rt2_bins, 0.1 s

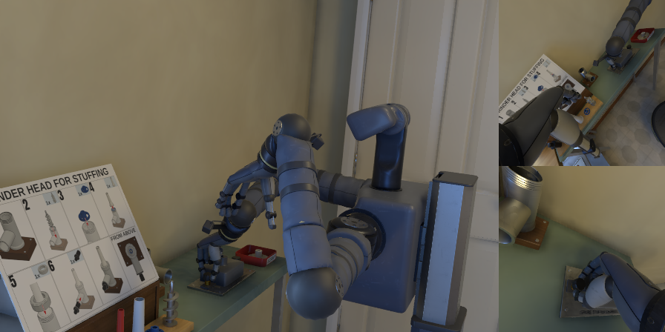R 494 60 45, -1 1 -100, 93 -36 -1, 10, tips 14 29 124, 15 64 125, 7 43 66, -10 40 59, -21 40 54. L 250 350 317, 0 0 -100, -94 34 0, 96, tips 15 12 123, 21 -106 124, 4 -106 125, -13 -107 122, -28 -104 102. Base. Camera -262 1520 669, 40 -90 -19, -91 -42 7

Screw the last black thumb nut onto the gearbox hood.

0 128 128 128 128 128 101 255 127 124 129 127 132 129 128 128 128 128 128 128 128 128 128 128 128 128 128 128 128 0 128 128 128 128 128 128 128 128 128 128 128 128 128 128 128 128 128 128
